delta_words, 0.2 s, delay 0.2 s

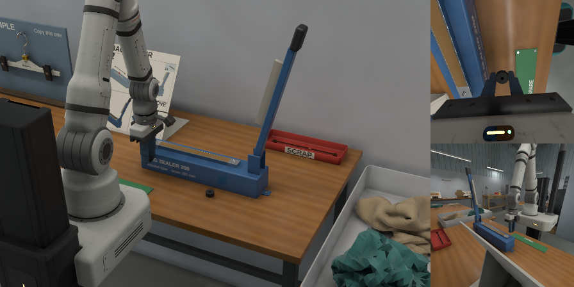R -212 922 1555, -1 100 -1, -46 -1 -89, 25. Base. Camera 1803, -1 49 87, 100 1 0

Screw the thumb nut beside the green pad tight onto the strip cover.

R right 10 up 54 away 62 ccw 1 close 10 B500500500
